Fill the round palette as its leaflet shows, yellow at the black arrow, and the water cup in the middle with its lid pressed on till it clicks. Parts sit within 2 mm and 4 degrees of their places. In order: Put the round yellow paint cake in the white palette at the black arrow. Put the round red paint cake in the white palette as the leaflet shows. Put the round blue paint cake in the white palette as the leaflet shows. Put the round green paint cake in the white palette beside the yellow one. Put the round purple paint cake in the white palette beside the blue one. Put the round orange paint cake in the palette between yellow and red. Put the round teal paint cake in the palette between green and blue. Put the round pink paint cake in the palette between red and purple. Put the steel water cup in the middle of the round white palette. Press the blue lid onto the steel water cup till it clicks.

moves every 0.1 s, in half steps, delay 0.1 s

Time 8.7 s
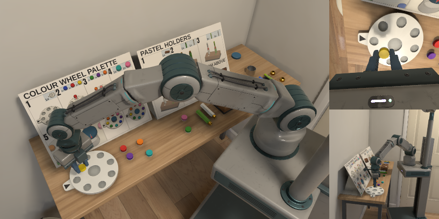C548 R422707365501600500563499578024e502618374

R486532493
R495522498
R497514499
R500508500
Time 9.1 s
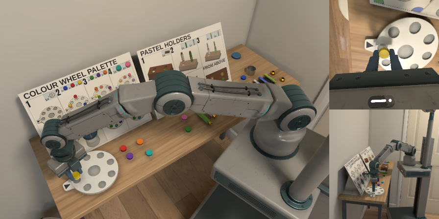C548 R419713364500600500563500578024e500623374

hold
hold
hold
R497508499
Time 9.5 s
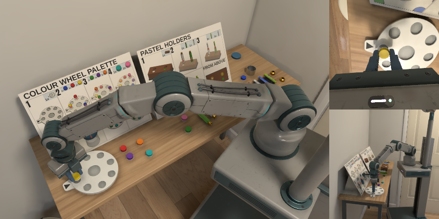C548 R418714364500600500563500578024e500624374

R497516497
R497520497
R497516499
R500512500
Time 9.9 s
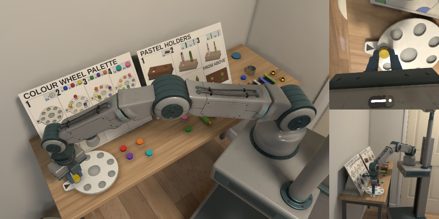C548 R418717363500600500563500578024e499626374

R500508500
R500504500
hold
hold
R500502500500500500515
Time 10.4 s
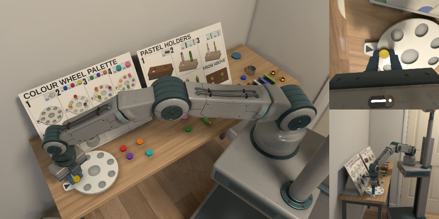C548 R418718363500600500563500578024e499628373

R500502500500500500512
hold
hold
R501486502
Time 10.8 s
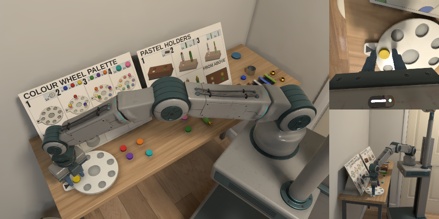C548 R418719363500600500563500578036e499628373

R501466502500504500500
R514446513500508500503
R538438534500512500500
R559444557500512500503
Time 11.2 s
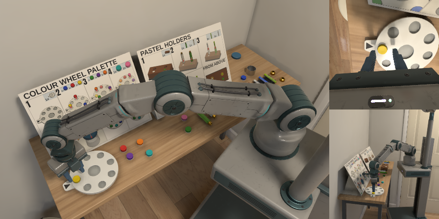C548 R421710366500600500567500575039e502617375

R575466572500514500500
R582488578502514499500
R584498579502514499500
R584500579499514498500
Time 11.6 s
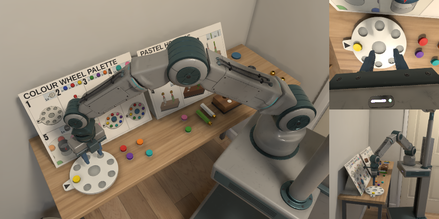C548 R437705381499600501574500568042e511598381

R584504579499514498500
R576512570499514498505
R560522553502514499500
R539528535502512499500
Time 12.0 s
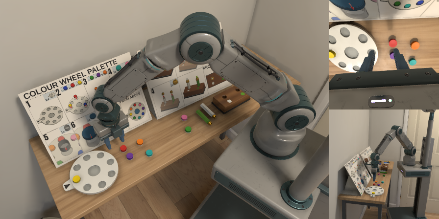C548 R453708395500600500580500560047e517590388

R519528520500510500497
R508524509500508500500
R503518503
R500510500
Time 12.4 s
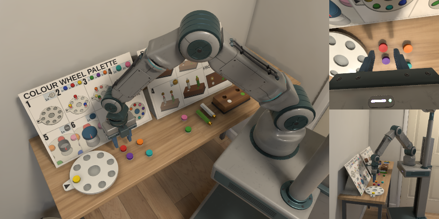C548 R456713398500600500583500555044e516591389

R500504500
hold
hold
R499516498
R497530497
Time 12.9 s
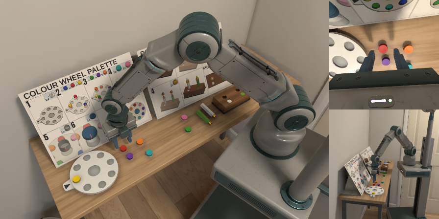C548 R456713398500600500583500555044e516591389

R497534497
R497524499
R500516500
R500510500
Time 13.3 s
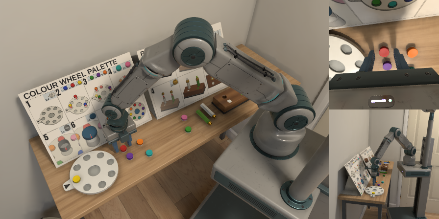C548 R455720398500600500583500555044e513596389

R500506500
hold
hold
R500500500500500500460
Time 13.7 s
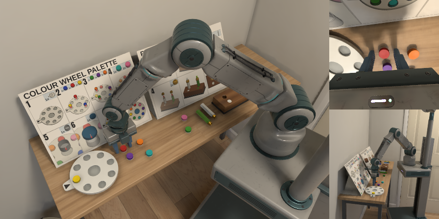C548 R455721398500600500583500555044e512596389

R500500500500500500460
R500500500500500500460
R500500500500500500490
R500492500500500500490
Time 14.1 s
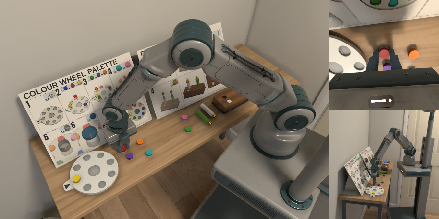C548 R455721398500600500583500555024e512596389

R501480502500500500490
R501466502
R500454500
R500452500
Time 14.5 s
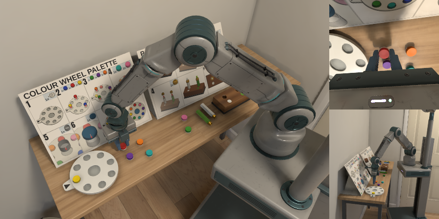C548 R455715398500600500583500555024e515592389

R500460500
R500476500
R500488500
hold
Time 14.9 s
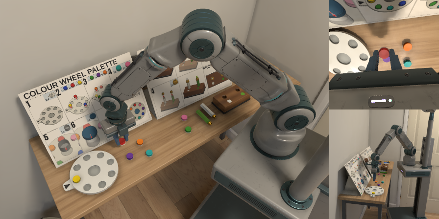C548 R455709398500600500583500555024e518589388

hold
hold
R479492492
R453484481
R425488472
